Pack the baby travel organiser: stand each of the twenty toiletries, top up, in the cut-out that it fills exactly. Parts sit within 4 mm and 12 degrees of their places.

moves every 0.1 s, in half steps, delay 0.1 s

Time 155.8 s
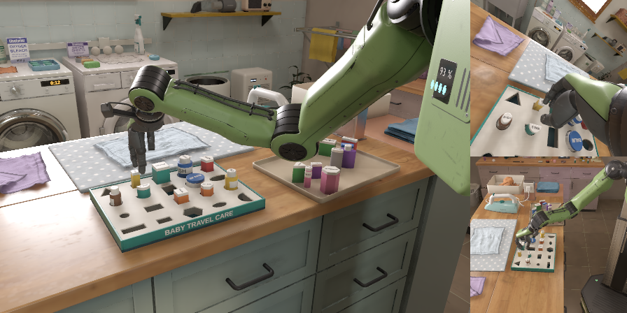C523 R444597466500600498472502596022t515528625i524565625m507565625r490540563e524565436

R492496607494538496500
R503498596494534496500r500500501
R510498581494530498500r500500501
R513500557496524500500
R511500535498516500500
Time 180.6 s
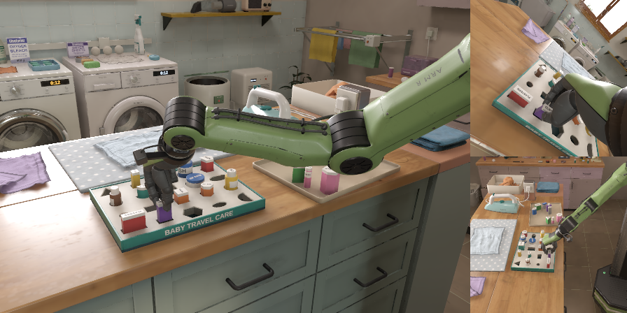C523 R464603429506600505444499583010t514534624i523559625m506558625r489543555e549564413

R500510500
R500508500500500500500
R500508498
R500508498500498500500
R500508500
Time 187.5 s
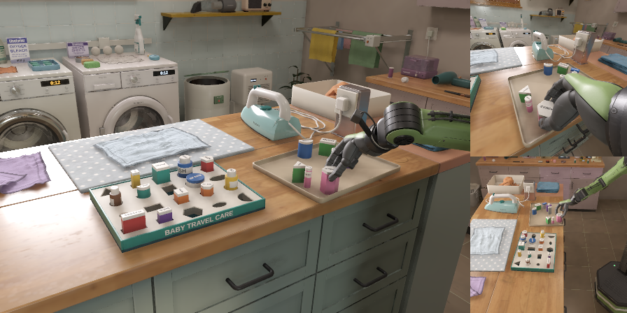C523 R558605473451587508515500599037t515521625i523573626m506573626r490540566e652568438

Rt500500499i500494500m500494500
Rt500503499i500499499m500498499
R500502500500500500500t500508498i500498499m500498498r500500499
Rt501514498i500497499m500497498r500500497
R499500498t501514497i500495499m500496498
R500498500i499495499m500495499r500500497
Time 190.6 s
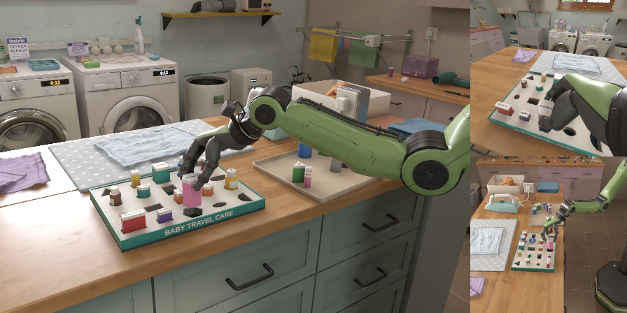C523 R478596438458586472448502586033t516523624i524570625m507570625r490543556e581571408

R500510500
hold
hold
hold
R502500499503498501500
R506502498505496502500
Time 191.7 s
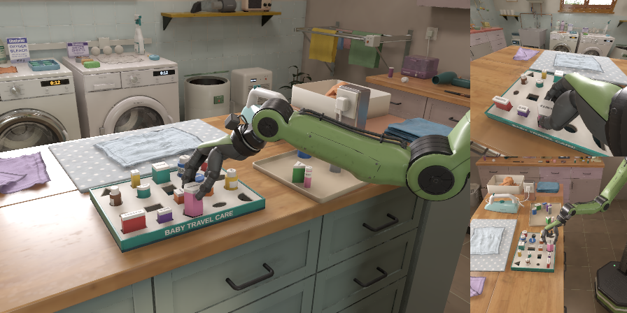C523 R479600438457586473447500585033t516523624i524570625m507570625r490543556e583572407

R500510500
R499510498
R499510498
R500510500t500511498m499495499
R500510500
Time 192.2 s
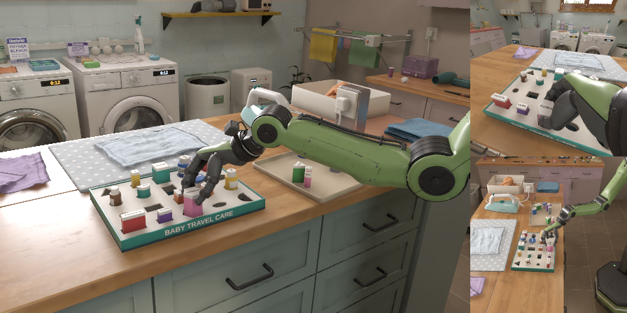C523 R478603438457586473447500585033t516523624i524570625m507570625r490543556e583573407

R502508499
R502504499
hold
R500502500
hold
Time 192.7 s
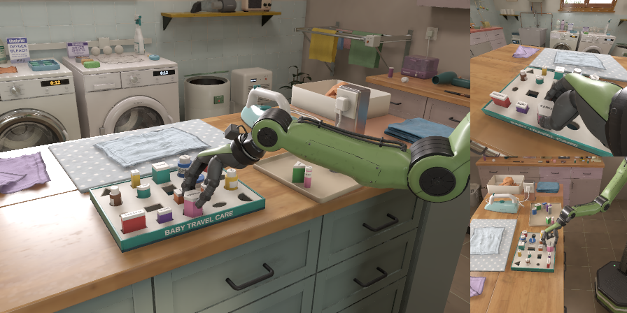C523 R478605438457586473447500585033t516523624i524570625m506571625r490543556e583573407

Rt500506499i500497499m500497499
R500500500t499500500i500500501m500500501
Rt500498500i500502500m500502500
R500498500t500497500i500503500m500503500
R500492500t500497500i500504500m500504500
R499482498t500496500i500504500m500505500r500499502
R509468505504500498500t500497500m500503500r500499505
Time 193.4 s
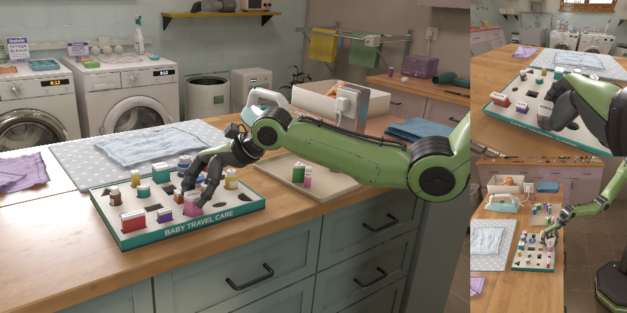C523 R479603438457586473447500585042t515518625i524575626m506575626r490542556e583573407

R523454518506500493500r500498507
R546456537510500487500t500507500i500494500m500494500r500498508
R567472554515500480500t500506500
R583488560517500475500t500506500i500494500m500494500r500500503
R589494559517498473500t500505500i500495500m500494500
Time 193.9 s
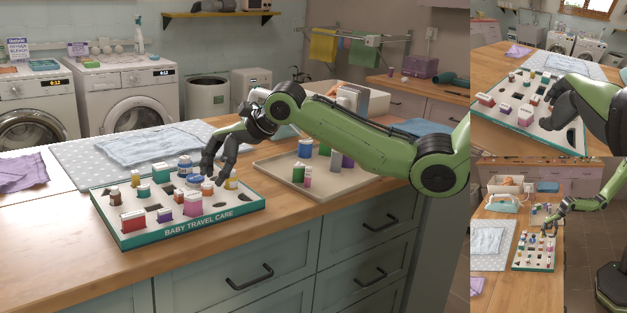C523 R493595448469593483447498585033t515523625i524570626m506571626r490540566e588574414

R592498556519498472500t500505500
R593498553519498472500t500504499i500496499m500497499
R592500547517498473500t499502500i500499500
R586500541515498474500
R570500531512498477500
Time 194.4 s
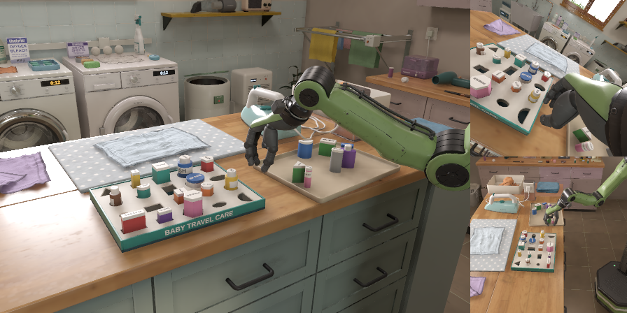C523 R518595462493600497445498583024t515527624i524566626m506566625r490540566e601575424

R548498521508498483500
R529500511505500491500
hold
hold
hold
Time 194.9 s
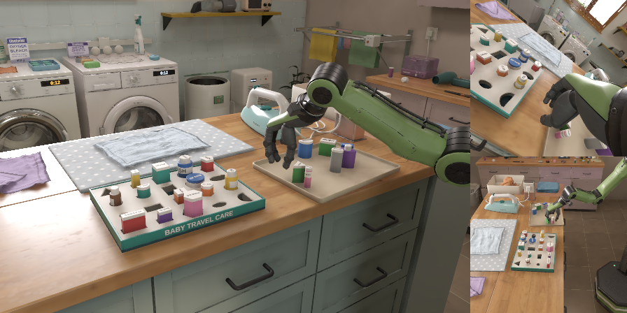C523 R525595465500600501444499583024t515527625i524567626m506566625r490540566e605575427

B501500496
B504500486
B508500470
R501500502 B513499454
B516499441
R501502502 B519499433
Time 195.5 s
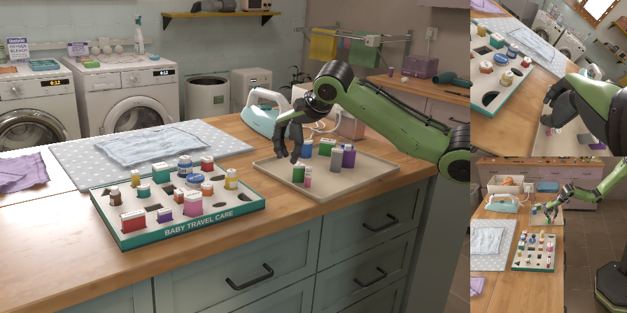C523 R532595474500600501451499587024t515527625i524567626m506566625r490540566e609575430

B520499430
B520499428
R500500500 B519499431
B517499437
B515499447
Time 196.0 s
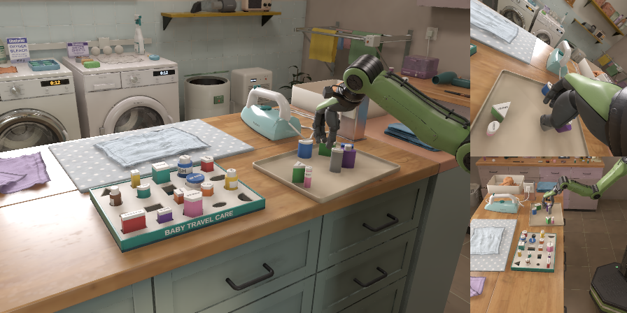C523 R563595502501600501476499597024t515527625i524567626m506566625r490540566e627575439

B511499460
B507500476
R498498499
hold
R498498499
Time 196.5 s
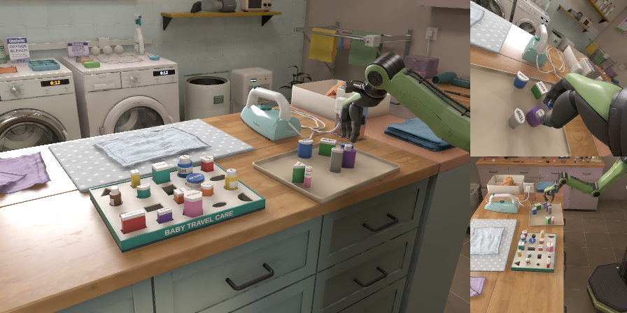C523 R577595510501600501487499599024t515527625i524567626m506566625r490540566e632575440

hold
R500500500
hold
hold
R500516500
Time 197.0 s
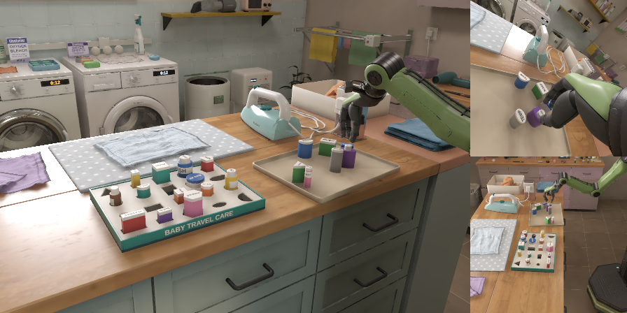C523 R576595510501600501486499599024t515527625i524567626m506566625r490540566e631575440

R502532501
R502536501499500502500
R502530501t500505500i500494500m500497501
R500518500t500506500i500493500m500496501
Ri500493499m500495500
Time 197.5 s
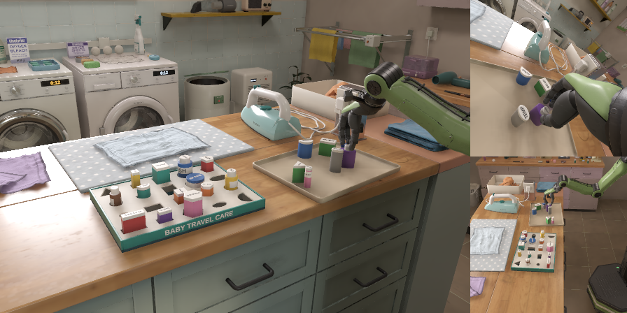C523 R577601510500600501486499599023t515528625i524566626m506566625r490540566e633577438

R500502500t500506500i500498500m500494500
R500502500t500500499m500494499
Rt501502499i499498499m500499499
Rt501507498i499496499m500498498
Rt501512497i499494498m500496498r500500497
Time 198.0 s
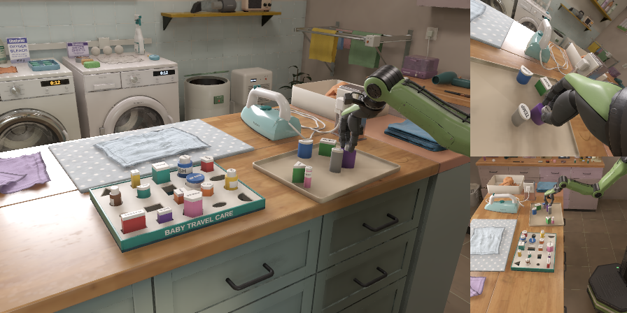C523 R577602510500600501486499599015t514531625i524561626m506560626r490540566e633577438

Rt502514496i499493498m500494498
Ri499492497r500500497
R500490500r500500497
R498478499
R498456499501500498500t502511497m500495498r500500497
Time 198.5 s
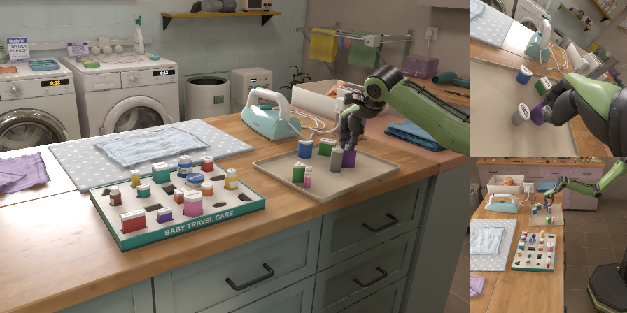C523 R577602510500600501486499599010t514535624i524560625m506560625r490540562e633577438

R498440499501502498500t501508498i499496499m500498499r500500497
R500428500501502498500
R500430500r500501498
R500444500501500498500r500501498
R500462500
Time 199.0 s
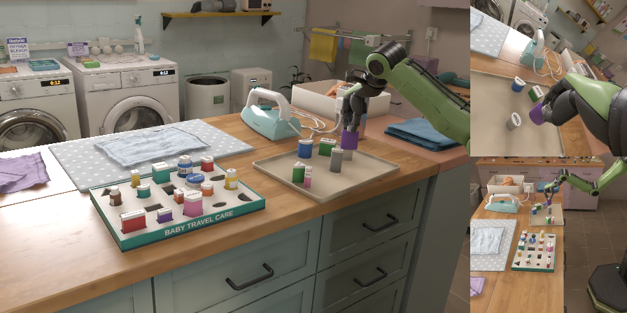C523 R577585510501600502488498599011t514535624i524560626m506560625r490541558e629572444

R500482500
Rr500502499
hold
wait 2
B500500501
B501500511
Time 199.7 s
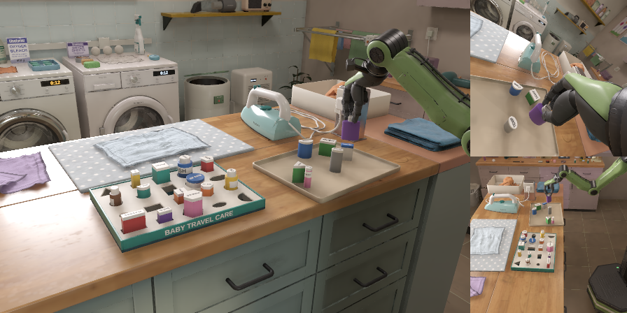C523 R577582510502600502488498599011t514535624i524560626m506560625r490543556e629572445

R500500500500500500500 B501500529
R496500499 B502500546
B503500551
B503500544
B501500526
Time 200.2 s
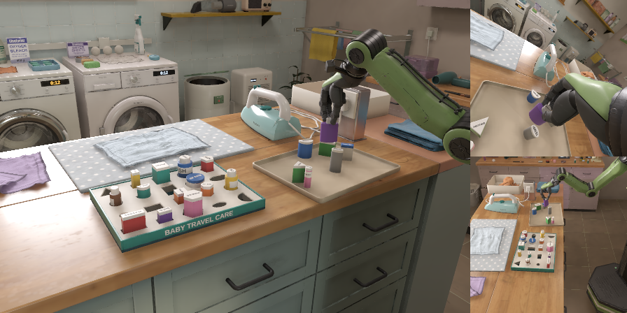C523 R558582505501600502477498597011t514535624i524560626m506560625r490543556e617572445

hold
R507498499
hold
hold
hold
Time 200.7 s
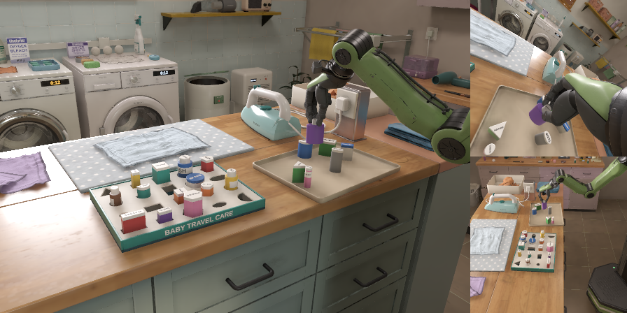C523 R551582502501600503472498596011t514535624i524560626m506560625r490543556e613572445

hold
hold
R487500498498496501500
R466500495498490501500
R440500491497482503500
